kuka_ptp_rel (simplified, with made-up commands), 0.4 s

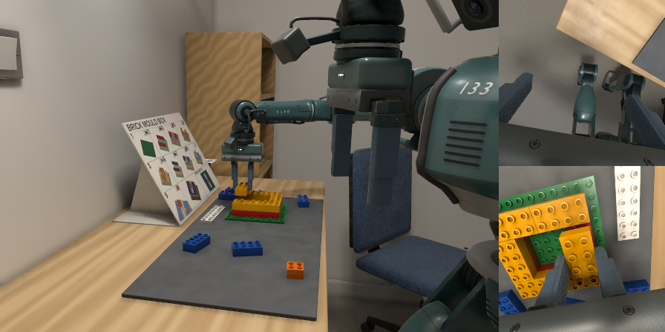R joints 71 77 -72 93 -94 91 -61, 428 -466 86, -1 0 -100, 97 -23 -1, 30. L joints 128 57 -101 120 118 -98 62, 350 226 272, 0 0 -100, 0 -100 0, 110. Torso joints 323. Base. Camera 499 632 368, -8 -98 -20, -100 8 2

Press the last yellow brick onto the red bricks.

R: PTP_REL {A1 -0.23, A2 -0.89, A3 -0.55, A4 0.49, A5 -2.21, A6 0.22, A7 1.42}
R: GRIP(0.3)
